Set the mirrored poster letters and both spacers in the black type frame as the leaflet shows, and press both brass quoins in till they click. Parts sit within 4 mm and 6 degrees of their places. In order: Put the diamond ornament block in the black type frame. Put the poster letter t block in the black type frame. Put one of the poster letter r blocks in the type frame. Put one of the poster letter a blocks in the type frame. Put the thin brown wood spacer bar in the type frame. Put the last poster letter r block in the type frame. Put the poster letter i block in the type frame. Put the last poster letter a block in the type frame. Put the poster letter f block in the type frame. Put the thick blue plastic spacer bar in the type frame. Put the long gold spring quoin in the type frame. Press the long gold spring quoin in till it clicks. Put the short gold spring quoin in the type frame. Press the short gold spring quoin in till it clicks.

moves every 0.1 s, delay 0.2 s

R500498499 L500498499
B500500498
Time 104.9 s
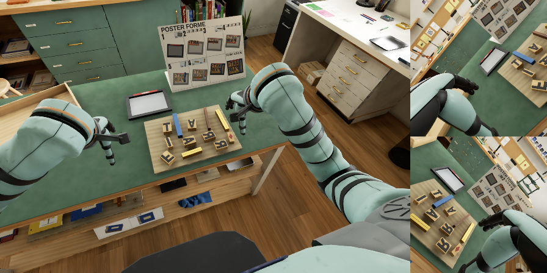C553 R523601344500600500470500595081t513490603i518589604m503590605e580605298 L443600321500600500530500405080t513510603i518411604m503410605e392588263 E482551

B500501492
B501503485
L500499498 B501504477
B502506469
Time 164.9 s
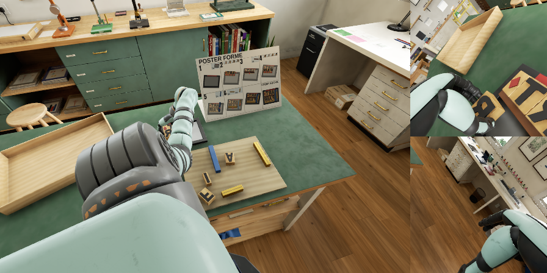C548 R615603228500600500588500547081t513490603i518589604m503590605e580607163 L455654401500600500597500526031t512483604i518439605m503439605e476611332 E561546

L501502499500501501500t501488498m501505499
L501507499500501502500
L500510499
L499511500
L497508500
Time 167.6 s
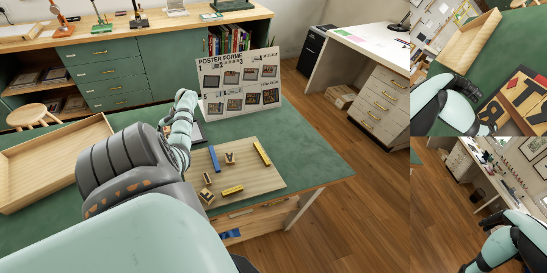C548 R615603228500600500588500547081t513490603i518589604m503590605e580607163 L454656402498600500597502525042t512488604i518433606m504433606e475610332 E561546

L503489496500503500500t500506500i500495500m500495500
L507481489500508500500t500508500i500493500m500493500
L518486475500518500500
L529493462500528500500e492530448
L534497455499533500500e483527442
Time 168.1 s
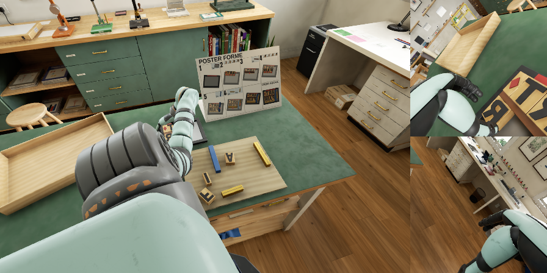C548 R615603228500600500588500547081t513490603i518589604m503590605e580607163 L456652400498600501598502520050t512492605i518429606m504429606e476613329 E561546

L535499453499535499500e479520445
L535500454499535499500e475513449
L535500455498535499500e471506456
L535500455498535499500e467500463
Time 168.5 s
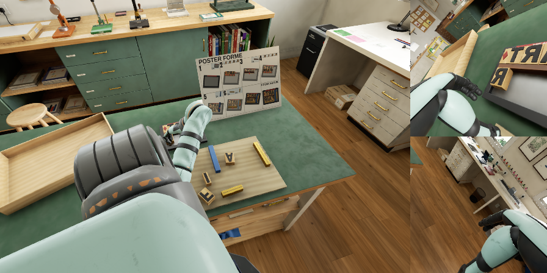C547 R615603229500600500588500547081t513490603i518589604m503590605e580607164 L470650382498600502596502472056t512495605i518426606m504426606e470624306 E561546

L535499456499534499500e460495474
L533499457499533499500e454489490
L531500459498531499500e458486499
L525501466497525499500e471488501
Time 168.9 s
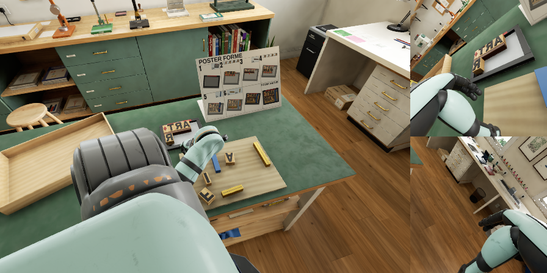C547 R615603229500600500588500547081t513490603i518589604m503590605e580607164 L485650363499600502569502428056t512495605i518426606m504426606e454625290 E561546

L518500474498519499500
L510500486499511499500
L503499495
L500499499
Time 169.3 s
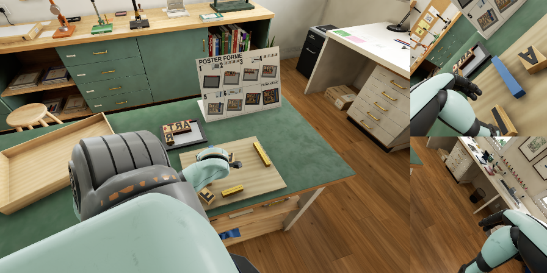C547 R615603229500600500588500547081t513490603i518589604m503590605e580608164 L497651348499600501537501407056t512495605i518426606m504426606e441620290 E561546

L499499500499500500500
hold
L500499499
L500500499
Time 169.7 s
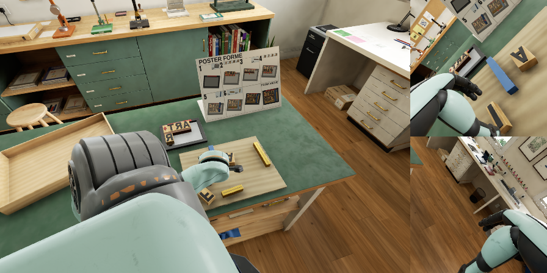C547 R615603229500600500588500547081t513490603i518589604m503590605e580608164 L497651347500600500534500406056t512495605i518426606m504426606e440620290 E561546

L499506500
L499513500
L499517500
L499517500
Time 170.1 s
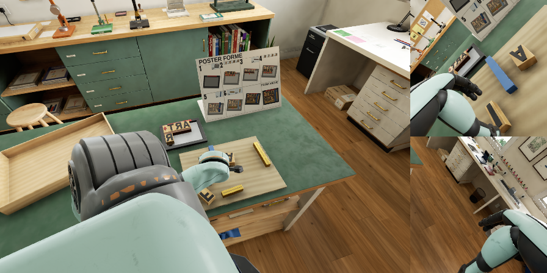C547 R615603229500600500588500547081t513490603i518589604m503590605e580608164 L498652347500600500534500406056t512495605i518426606m504426606e440620290 E561546

L499512500e495498505
L499507500e496498505
L500503499
hold
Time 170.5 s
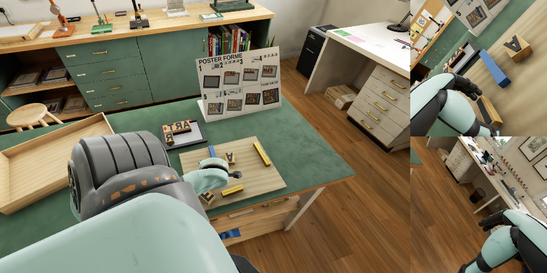C547 R615603229500600500588500547081t513490603i518589604m503590605e580607164 L497659347500600500534500406056t512495605i518426606m504426606e438618292 E561546

L499499500
hold
Lt500498500i500502500m500503500
Lt500496500i500504500m500505500
L500499500i500504500m500505500
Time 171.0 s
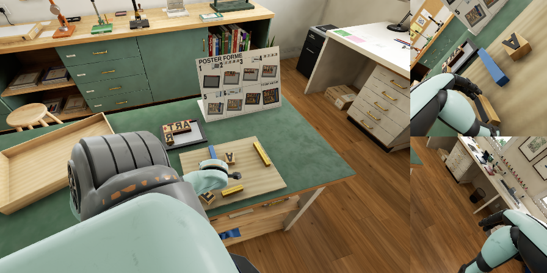C547 R615603229500600500588500547081t513490603i518589604m503590605e580607164 L497661347500600500534500406056t512495605i518426606m504426606e438618292 E561546

Lt500496500i500504500m500505500
Lt500496500i500505500m500505500
Lt500501500m500500499
L499498499t500499500i500501500m500501500
L499491499t500494500i500502500m500502500
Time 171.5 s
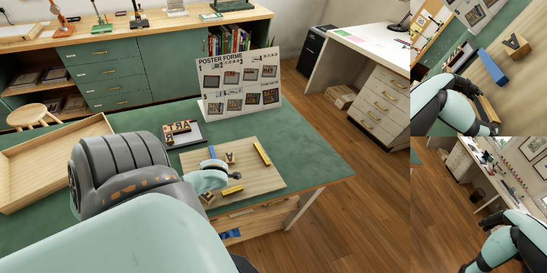C547 R615603229500600500588500547081t513490603i518589604m503590605e580607164 L497661347500600500534500406047t513492605i518432606m504432606e438618292 E561546

L499484501t501489499i500505499m500504499
L496478506t501488499i500506499
L491476513t501488499i499507499m500505499
L483484526500501500500e489492517
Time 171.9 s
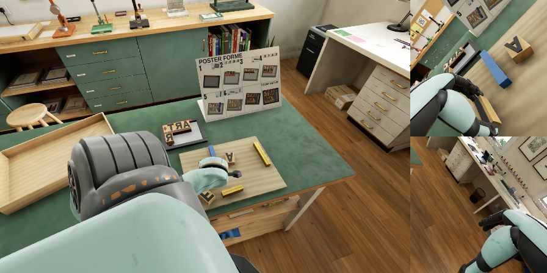C547 R615603229500600500588500547081t513490603i518589604m503590605e580607164 L497657347500600500534500406046t513492605i518433606m504432605e438619291 E561546

L475493538500502500500e479484527
L472498543500502500500t500489499e477480528
L471499544501502500500e479478526
L471498544501502500500e481478525
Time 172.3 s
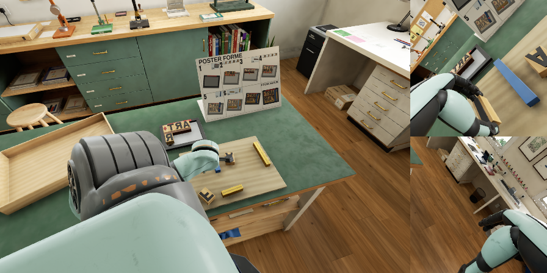C547 R615603229500600500588500547081t513490603i518589604m503590605e580607164 L490651359500600500532500405045t513491605i517433605m504433605e434615298 E561546

L471497543500502500500e485478524
L471498543500502500500e488479522
L472498543501502500500e491480521
L473499541501502500500e494483520
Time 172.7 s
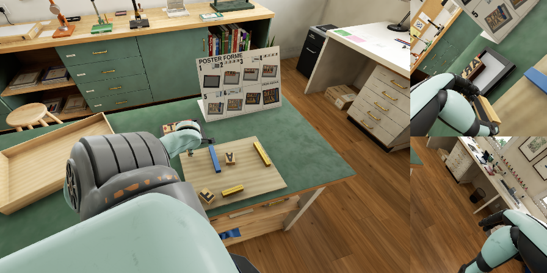C548 R615603229500600500588500547081t513490603i518589604m503590605e580607164 L478651378500600499529499404045t513491605i517433605m504433605e426606309 E561546

L475500537501502500500e497486517
L484504524e500492511
L492508510e502499504
L497506502
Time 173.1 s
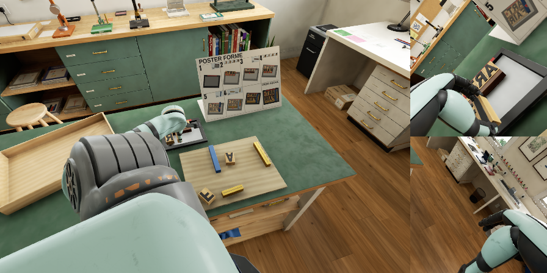C548 R615602228500600500588500547081t513490603i518589604m503590605e580607164 L466651397500600499526499404045t513491605i517433605m504433605e424598318 E561546

hold
hold
hold
L500503500500501503500
